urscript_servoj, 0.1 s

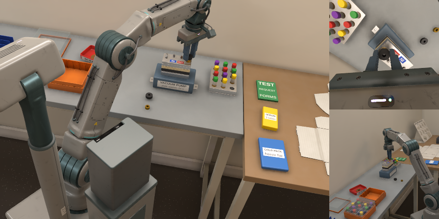R joints 75 28 -21 62 9 92 92, 81 -554 149, -1 1 -100, 11 99 0, 25. Torso joints 306. Base. Camera -530 353 931, 43 -56 -70, -73 -67 9
servoj([1.3166, 0.4900, -0.3670, 1.0811, 0.1629, 1.6023, 1.6141])
rq_move(197)
set_torso([0.306])
set_base([0.000, 0.000, 0.0000])

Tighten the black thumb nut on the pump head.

servoj([1.3162, 0.4892, -0.3688, 1.0808, 0.1633, 1.6043, 1.6207])
rq_move(164)
set_base([0.000, 0.000, 0.0001])
